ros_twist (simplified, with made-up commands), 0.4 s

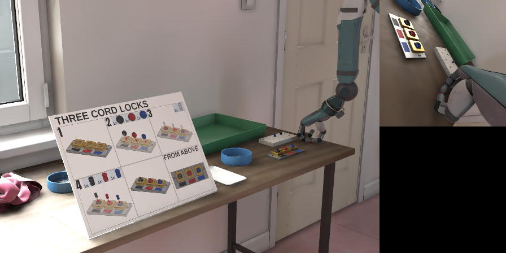R 449 -112 -2, -1 -8 -100, 98 -20 0, 0, tips 18 35 107, 19 54 108, 6 44 74. Base. Camera 551 1752 563, 18 -95 -27, -98 -18 0

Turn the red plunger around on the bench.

twist: {linear: {x: 0.000, y: 0.000, z: 0.000}, angular: {x: 0.00, y: 0.00, z: 0.00}}
gripper: {position: 0.000}
thumb: {thumb_x: 0.000, thumb_y: 0.008, thumb_z: -0.002}
index: {index_x: 0.000, index_y: -0.001, index_z: -0.002}
middle: {middle_x: 0.000, middle_y: 0.000, middle_z: -0.005}
cmd_vel: {linear: {x: 0.000, y: 0.000}, angular: {z: 0.000}}
